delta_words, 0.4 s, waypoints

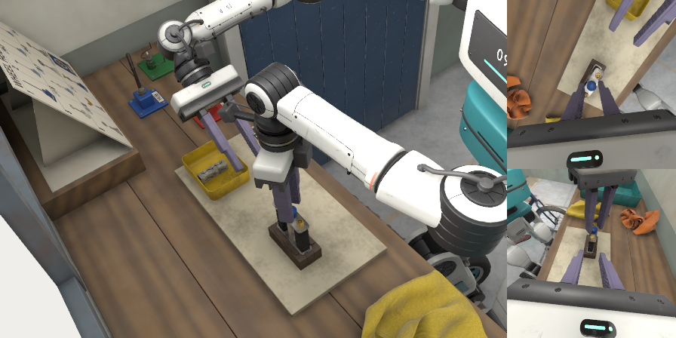R -112 722 689, 45 62 -65, -82 0 -57, 36. L -40 742 585, 0 100 -1, 33 0 94, 32. Camera 876, -10 73 67, 99 14 0

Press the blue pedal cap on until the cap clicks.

R right 0 L down 8
